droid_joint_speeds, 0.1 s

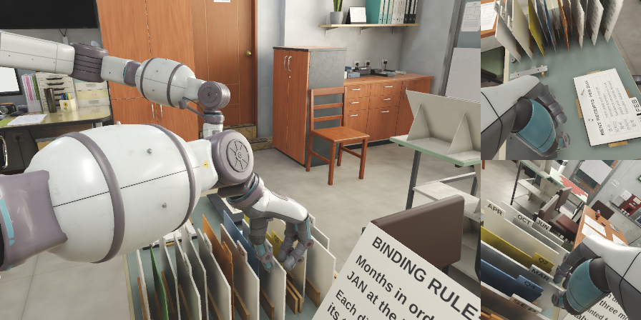R joints 79 29 -83 80 50 -53 40, 828 -39 948, 0 -1 -100, 94 34 0, 14, tips 21 41 153, 33 75 155, 9 75 154. L joints 77 58 -80 79 93 -78 -32, 637 441 931, -43 29 -86, -47 73 49, 18, tips 21 -39 153, 30 -77 154, 6 -77 155. Torso joints 559. Base. Camera 751 -590 1351, 2 94 -34, 100 -2 -2

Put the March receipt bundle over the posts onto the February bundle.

[-0.01, -0.01, -0.15, -0.08, -0.01, 0.16, 0.05, 0.88, 0.000, 0.000, 0.000, 0.000, 0.000, 0.000, 0.000, 0.000, 0.000, 0.00, -0.01, 0.00, -0.01, 0.00, 0.00, 0.00, 0.85, 0.000, 0.000, 0.000, 0.000, 0.000, 0.000, 0.000, 0.000, 0.000, 0.000, 0.000, 0.000, 0.00]
